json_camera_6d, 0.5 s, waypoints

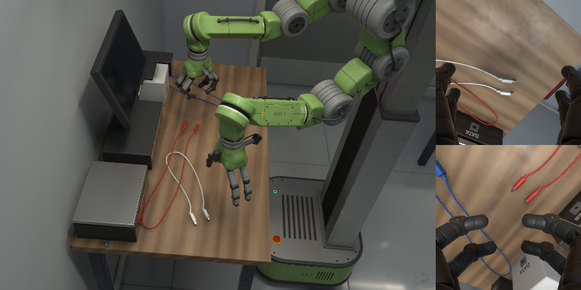R -69 -173 1482, -6 68 73, -85 35 -39, 36, tips 18 -29 131, 18 23 131, -18 23 131, -18 -23 131. L 27 95 1216, -5 68 73, 49 65 -58, 126, tips 18 74 147, 18 -74 147, -18 -74 147, -18 74 147. Base. Camera 1086, 6 -68 -73
{"right": {"position": [-0.069, -0.173, 1.482], "rotation": [0.519, 0.643, -0.562, -0.853, 0.347, -0.390], "gripper": 0.036, "thumb": [0.018, -0.029, 0.131], "index": [0.018, 0.023, 0.131], "middle": [-0.018, 0.023, 0.131], "ring": [-0.018, -0.023, 0.131]}, "left": {"position": [0.027, 0.095, 1.216], "rotation": [0.871, -0.327, 0.366, 0.488, 0.653, -0.579], "gripper": 0.126, "thumb": [0.018, 0.074, 0.147], "index": [0.018, -0.074, 0.147], "middle": [-0.018, -0.074, 0.147], "ring": [-0.018, 0.074, 0.147]}, "base": [0.000, 0.000, 0.000]}

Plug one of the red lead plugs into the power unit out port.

{"right": {"position": [-0.069, -0.141, 1.488], "rotation": [0.175, 0.723, -0.668, -0.983, 0.087, -0.163], "gripper": 0.027, "thumb": [0.018, -0.024, 0.131], "index": [0.018, 0.021, 0.130], "middle": [-0.018, 0.021, 0.130], "ring": [-0.018, -0.021, 0.130]}, "left": {"position": [-0.016, 0.083, 1.237], "rotation": [0.996, 0.084, 0.001, -0.060, 0.724, -0.687], "gripper": 0.126, "thumb": [0.018, 0.074, 0.147], "index": [0.018, -0.074, 0.147], "middle": [-0.018, -0.074, 0.147], "ring": [-0.018, 0.074, 0.147]}, "base": [0.000, 0.000, 0.000]}
